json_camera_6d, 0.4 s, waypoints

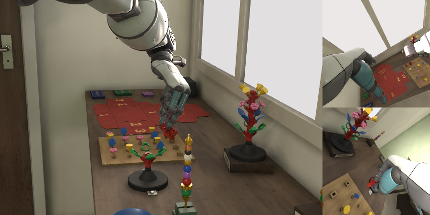R 16 38 1128, -25 97 1, 52 15 -84, 0, tips 21 43 153, 24 71 156, 9 55 80. L -210 -464 1348, -2 96 27, -97 4 -23, 119, tips 22 14 152, 30 -130 154, 6 -130 154. Camera 463, 2 -96 -27
{"right": {"position": [0.016, 0.038, 1.128], "rotation": [0.819, 0.207, 0.536, 0.515, 0.146, -0.844], "gripper": 0.000, "thumb": [0.021, 0.043, 0.153], "index": [0.024, 0.071, 0.156], "middle": [0.009, 0.055, 0.080]}, "left": {"position": [-0.210, -0.464, 1.348], "rotation": [0.236, 0.268, -0.934, -0.971, 0.043, -0.233], "gripper": 0.119, "thumb": [0.022, 0.014, 0.152], "index": [0.030, -0.130, 0.154], "middle": [0.006, -0.130, 0.154]}}

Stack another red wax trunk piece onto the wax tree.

{"right": {"position": [-0.012, 0.036, 1.048], "rotation": [0.907, 0.278, 0.315, 0.277, 0.168, -0.946], "gripper": 0.000, "thumb": [0.023, 0.055, 0.149], "index": [0.026, 0.058, 0.151], "middle": [0.009, 0.055, 0.080]}, "left": {"position": [-0.210, -0.464, 1.348], "rotation": [0.236, 0.271, -0.933, -0.971, 0.044, -0.233], "gripper": 0.119, "thumb": [0.022, 0.014, 0.152], "index": [0.030, -0.130, 0.154], "middle": [0.006, -0.130, 0.154]}}
